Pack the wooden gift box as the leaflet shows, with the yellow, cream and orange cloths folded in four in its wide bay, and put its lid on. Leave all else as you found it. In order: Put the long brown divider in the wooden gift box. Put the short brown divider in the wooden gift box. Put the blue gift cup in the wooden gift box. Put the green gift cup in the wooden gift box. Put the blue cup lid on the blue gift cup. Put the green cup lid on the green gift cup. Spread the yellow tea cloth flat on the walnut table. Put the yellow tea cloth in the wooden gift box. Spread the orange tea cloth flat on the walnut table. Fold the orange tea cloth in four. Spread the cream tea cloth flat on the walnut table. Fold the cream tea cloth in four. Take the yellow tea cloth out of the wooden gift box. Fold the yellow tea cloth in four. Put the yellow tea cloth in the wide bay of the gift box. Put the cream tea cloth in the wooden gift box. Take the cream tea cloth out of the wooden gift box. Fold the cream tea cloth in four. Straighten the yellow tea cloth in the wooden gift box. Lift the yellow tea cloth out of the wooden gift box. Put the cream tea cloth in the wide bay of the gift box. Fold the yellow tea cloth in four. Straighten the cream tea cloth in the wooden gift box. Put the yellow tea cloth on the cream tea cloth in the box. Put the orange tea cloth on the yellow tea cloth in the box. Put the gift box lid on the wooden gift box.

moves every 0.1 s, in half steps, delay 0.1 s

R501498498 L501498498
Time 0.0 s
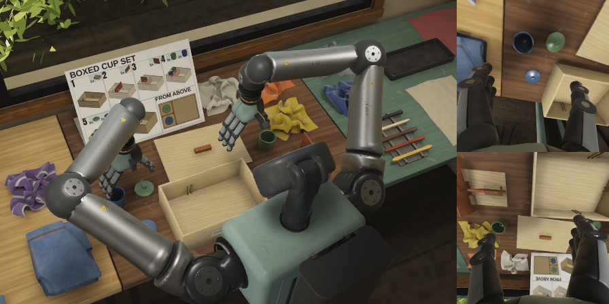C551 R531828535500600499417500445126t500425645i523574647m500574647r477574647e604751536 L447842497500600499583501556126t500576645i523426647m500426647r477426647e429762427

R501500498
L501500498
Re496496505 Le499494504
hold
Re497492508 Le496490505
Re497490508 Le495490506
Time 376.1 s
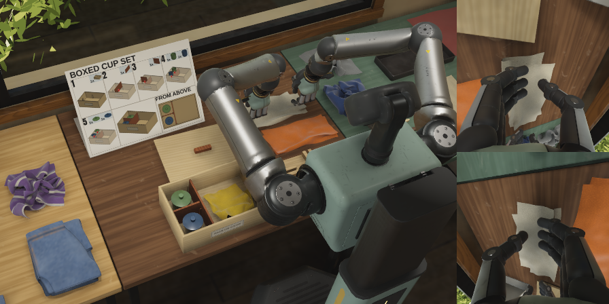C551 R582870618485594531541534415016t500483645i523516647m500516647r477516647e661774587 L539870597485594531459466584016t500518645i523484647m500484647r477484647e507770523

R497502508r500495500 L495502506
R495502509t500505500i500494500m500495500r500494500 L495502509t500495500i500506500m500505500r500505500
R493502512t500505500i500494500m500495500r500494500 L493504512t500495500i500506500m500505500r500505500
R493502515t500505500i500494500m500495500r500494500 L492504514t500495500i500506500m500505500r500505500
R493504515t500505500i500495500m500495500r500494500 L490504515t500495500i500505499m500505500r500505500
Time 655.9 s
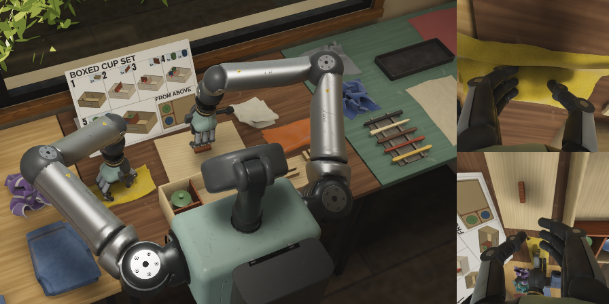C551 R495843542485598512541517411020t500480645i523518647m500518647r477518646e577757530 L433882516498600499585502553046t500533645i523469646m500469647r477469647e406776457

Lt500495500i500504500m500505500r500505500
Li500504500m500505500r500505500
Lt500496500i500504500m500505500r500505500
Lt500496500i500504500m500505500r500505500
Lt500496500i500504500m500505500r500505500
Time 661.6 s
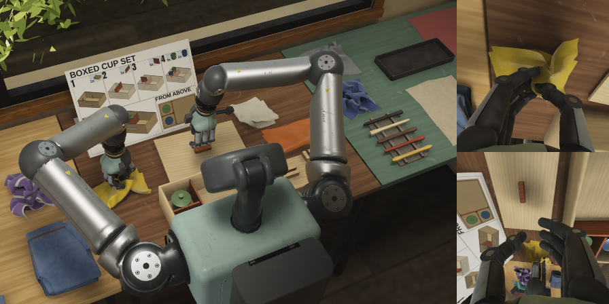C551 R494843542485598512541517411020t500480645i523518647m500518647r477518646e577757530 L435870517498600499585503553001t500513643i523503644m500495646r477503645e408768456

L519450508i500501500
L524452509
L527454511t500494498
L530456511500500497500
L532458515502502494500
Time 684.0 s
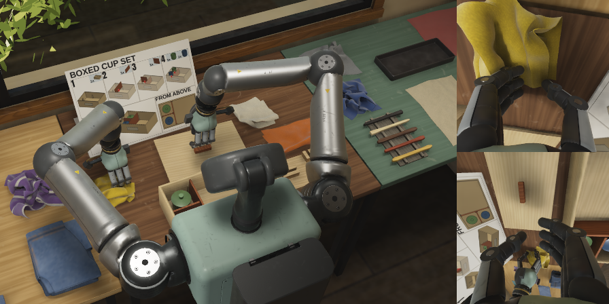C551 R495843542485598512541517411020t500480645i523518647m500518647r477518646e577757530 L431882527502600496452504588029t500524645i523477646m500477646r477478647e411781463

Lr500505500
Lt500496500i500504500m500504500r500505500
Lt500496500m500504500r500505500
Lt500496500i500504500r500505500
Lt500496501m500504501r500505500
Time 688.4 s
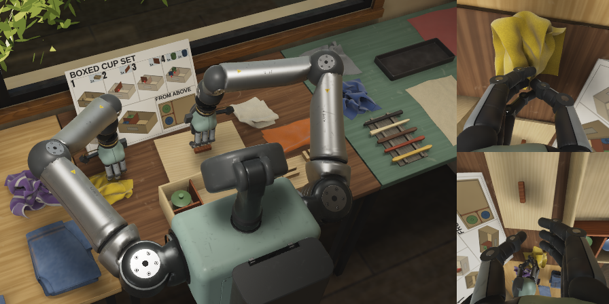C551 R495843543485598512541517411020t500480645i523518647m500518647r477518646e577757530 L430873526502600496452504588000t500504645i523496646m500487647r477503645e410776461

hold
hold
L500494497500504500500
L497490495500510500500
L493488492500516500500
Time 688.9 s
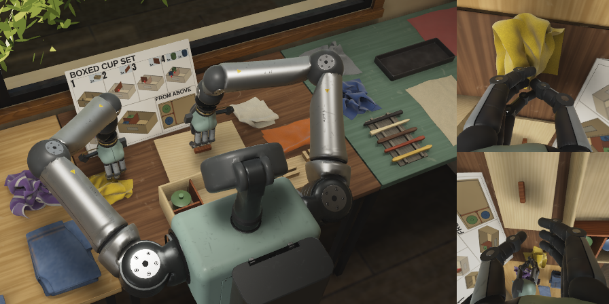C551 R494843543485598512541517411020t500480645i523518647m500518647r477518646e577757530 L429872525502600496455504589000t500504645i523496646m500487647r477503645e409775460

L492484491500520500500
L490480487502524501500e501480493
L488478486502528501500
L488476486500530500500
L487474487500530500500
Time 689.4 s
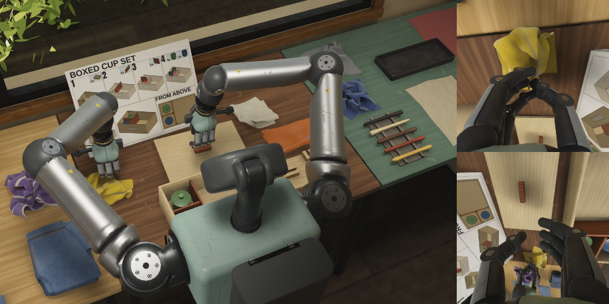C551 R494843542485598512541517411020t500480645i523518647m500518647r477518646e577757530 L426867523501600497478504597000t500504645i523496646m500487647r477503645e408770457

L486476486500530500500
L487476484500530500500
L487476484502530501500
L487474487502530501500
L486478486500530500500
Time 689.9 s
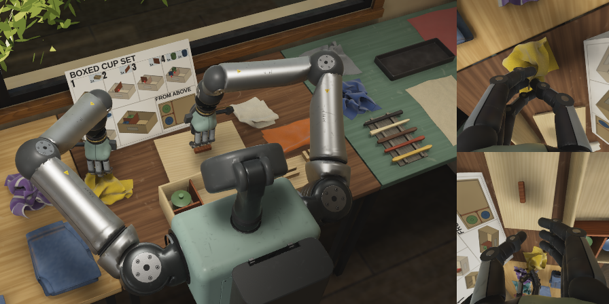C551 R494843542485598512541517411020t500480645i523518647m500518647r477518646e577757530 L422861519500600497507503600000t500504645i523496646m500487647r477503645e406764452

L486478486500530500500
L485482483500528500500
L481484482500530500500
L479488481500530500500
L481488482500530500500
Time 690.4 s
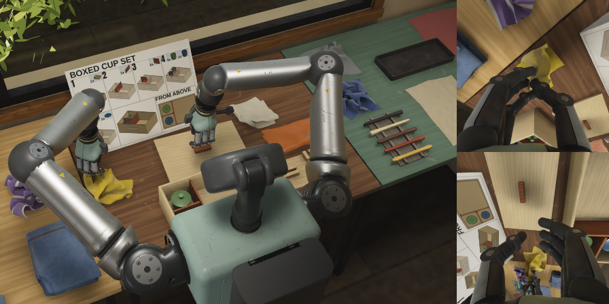C551 R494843542485598512541517411020t500480645i523518647m500518647r477518646e577757530 L417856515499600497535503594000t500504645i523496646m500487647r477503645e404761447

L479488481499530502500
L479488481500530503500e498484486
L482486481502530501500e498482483
L482486481500528500500
L479488481500530500500
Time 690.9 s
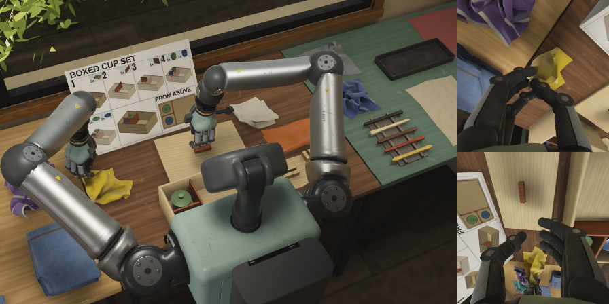C551 R494843542485598512541517411020t500480645i523518647m500518647r477518646e577757530 L411854511498600498558503582000t500504645i523496646m500487647r477503645e403757442

L479488481500530500500
L479488481500530500500
L479488481500528500500
L482488484500526500500
L487490484499524502500
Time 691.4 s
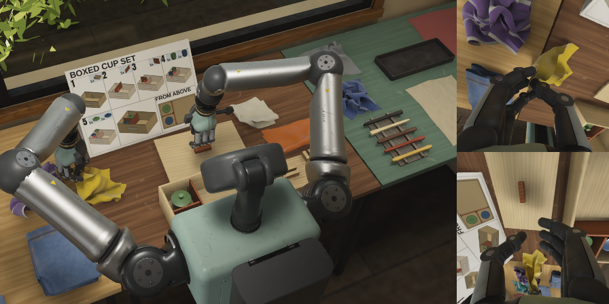C551 R494843542485598512541517411020t500480645i523518647m500518647r477518646e577757530 L405851506498600498578502562000t500504645i523496646m500487647r477503645e401755437

L490492487499518502500
L490494490500516500500
L492494491500512500500
L495494493500508500500
hold
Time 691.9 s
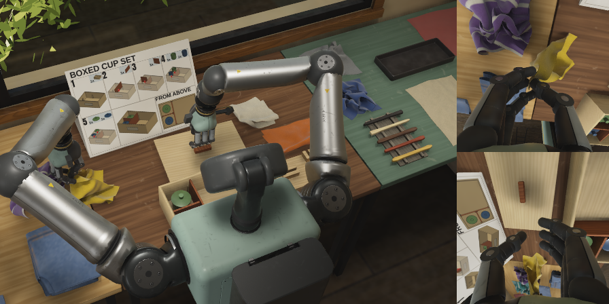C551 R494843542485598512541517411020t500480645i523518647m500518647r477518646e577757530 L402849504498600498587503549000t500504645i523496646m500487647r477503645e401753433

hold
hold
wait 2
Ri500501500r500501500
Rt500492503i500512503m500508502r500512503
Rt500474506i500539504m500526505r500539504
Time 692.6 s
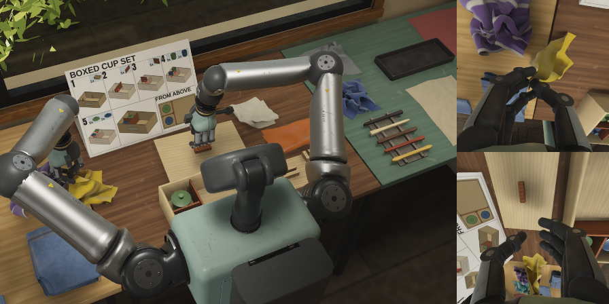C551 R494843542485598512541517411022t500479645i523520647m500519647r477520647e577757530 L402849503498600498588503548000t500504645i523496646m500487647r477503645e401753433

Rt500458504i500564495m500544503r500564495
Rt500453498i500570482m500547498r500569482
Rt500465495i500550479m500534495r500550479
Rt500479495i500526484
Rt500489496r500512491
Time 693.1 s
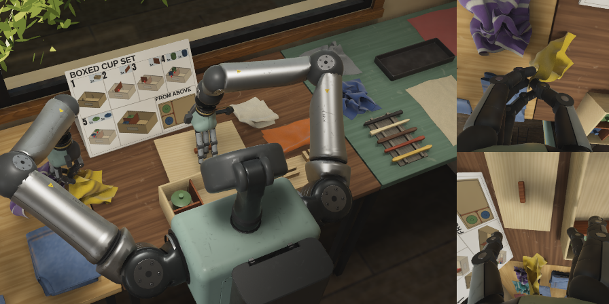C551 R494843542485598512541517411124t500430647i523598633m500572648r477598633e577757530 L402849503498600498588503548000t500504645i523496646m500487647r477503645e401753433

Rt500494498i500505496m500502499
Rt500498498m500499499r500502498
R494500498499500502500t500503499m500495499
R484504495498502503500t500507500m500492500
R472506493493504505500t500510500m500490500
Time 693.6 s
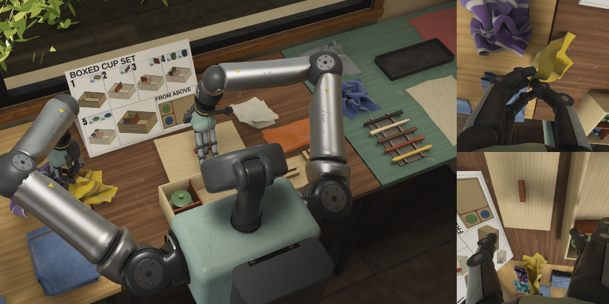C551 R493844542484598511540517410121t500429645i523602630m500569647r477602629e576758531 L402849503498600498588503548000t500504645i523496646m500487647r477503645e401753433

R463508492492506507500t500511500m500490500
R456510488491508508500t500509500m500489500
R447512486490510510500t500507500m500489500
R441514487489510511500t500506500m500489500
R441514487490508513500t500506500m500489500
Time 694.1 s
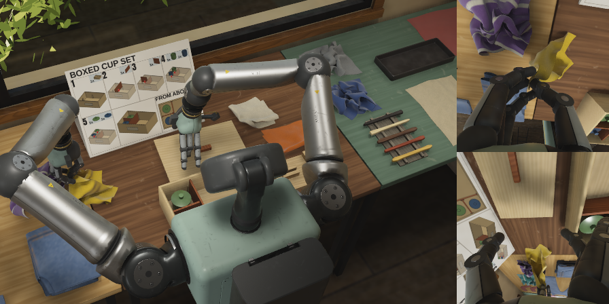C551 R479847539477597504532511406093t500442646i523602630m500552647r477602629e568763533 L402849503498600498588503548000t500504645i523496646m500487647r477503645e401753433

R443514485490508513500t500507499m500489500
R444514487489510511500t500507499m500489500
R444514487489510511500t500508500m500488500
R444512487489508511500t500508500m500488500e464522500
R444514487491508511500t500509500m500488500
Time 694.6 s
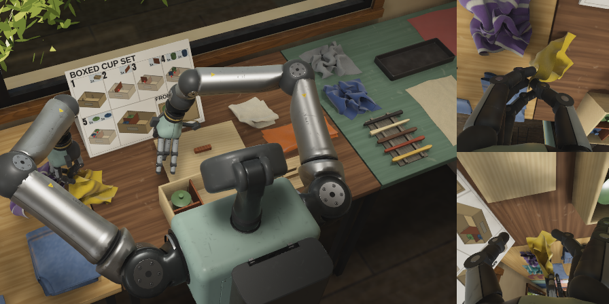C551 R462851536467594496523504403067t500451645i523602630m500536647r477602629e559770533 L402849503498600498588503548000t500504645i523496646m500487647r477503645e401753433

R444518487493508509500t500509500m500488500
R445520489494506508500t500509500m500488500
R445524489t500509500m500494500
R447526489498502503500t500510500m500495500
R447528489t500511500
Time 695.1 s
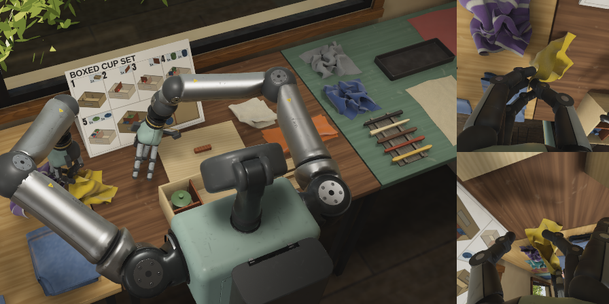C551 R446858533462592493519500402042t500463645i523602630m500523647r477602629e547777532 L402849503498600498588503548000t500504645i523496646m500487647r477503645e401753433

R448530492t500512500
R448530492
R447528489t500503499i500499500m500494498r500499501
R449528490t500502500i500501499m500499500r500501500
R455526493t500504500
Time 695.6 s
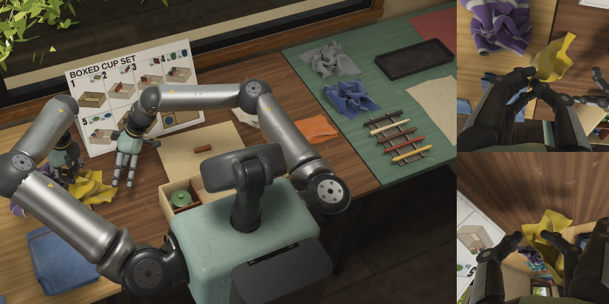C551 R431866531462592492518500402027t500473645i523600632m500518646r477603629e531783525 L402849503498600498588503548000t500504645i523496646m500487647r477503645e401753433

R461522492t500503499m500498499r500499501
R468516492t500507498i500500499m500493497r500497503
R474514495t500503500i500503497m500502500r500501499
R482512496m500504501
R488506496i500504496r500502498
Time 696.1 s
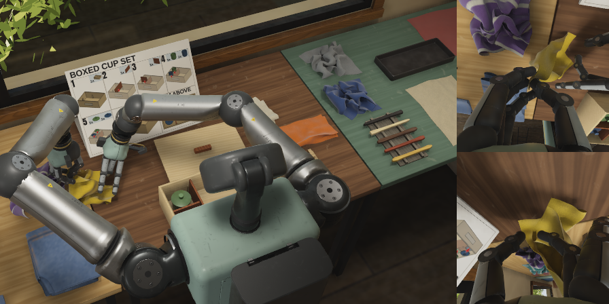C551 R422872530462592493518500402022t500478645i523599632m500518646r477601631e521787519 L402849503498600498588503548000t500504645i523496646m500487647r477503645e401753433

R494502498i500504496r500502498
hold
hold
hold
R501502498
R496510499498498499500
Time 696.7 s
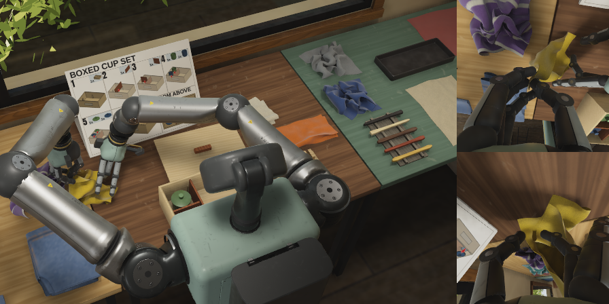C551 R421872530462592493518500402024t500478645i523599632m500520646r477601631e520788518 L402849503498600498588503548000t500504645i523496646m500487647r477503645e401753433

R490518500496498499500
R488522499
R488524499497498500500
R491526498
R494524498
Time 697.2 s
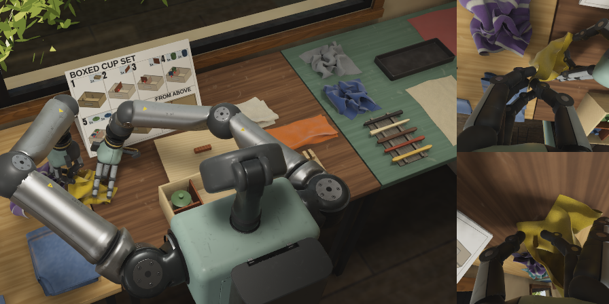C551 R417879530462592489520497402024t500478645i523599632m500520646r477601631e514794512 L402849503498600498587503548000t500504645i523496646m500487647r477503645e401753433

R498520499500500500500
R502516497
R504510498
Rt500499500
hold
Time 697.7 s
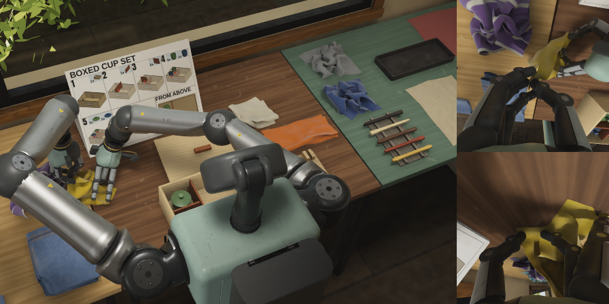C551 R416882530462592490520498402023t500479644i523599632m500520646r477601631e512796510 L402849503498600498588503548000t500504645i523496646m500487647r477503645e401753433

Rt500498501
hold
Rt500497501
Rt500499501i500503497m500499500
Rt500503501m500496500
hold
Rt500503501m500496501
Rt500504500m500496500r500502498
